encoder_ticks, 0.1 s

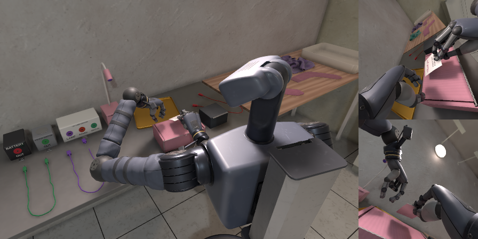R joints 52 10 -89 113 -51 -89 82, 506 96 942, 91 16 -38, 37 5 93, 0, tips 15 40 124, 24 50 125, 6 52 124, -10 43 56, -22 42 51. L joints 54 46 -34 102 81 -77 -15, 562 193 927, 9 -11 -99, -58 80 -14, 22, tips 15 -28 124, 23 -65 126, 6 -65 125, -10 -40 66, -21 -39 60. Torso joints 580. Base. Camera -374 340 1588, 78 -21 -58, -28 -96 -2
2645,2159,1038,3339,1466,1040,2977,0,15,40,124,24,50,125,6,52,124,-10,43,56,-22,42,51,2659,2574,1666,3205,2967,1171,1876,22,15,-28,124,23,-65,126,6,-65,125,-10,-40,66,-21,-39,60,580,0,0,2048

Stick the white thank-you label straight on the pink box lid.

2615,2143,1037,3313,1430,1020,3014,0,16,52,120,23,50,124,6,48,123,-10,43,56,-21,42,51,2659,2574,1666,3205,2967,1171,1876,22,15,-28,125,23,-65,126,6,-66,125,-10,-40,67,-21,-39,60,580,0,0,2048
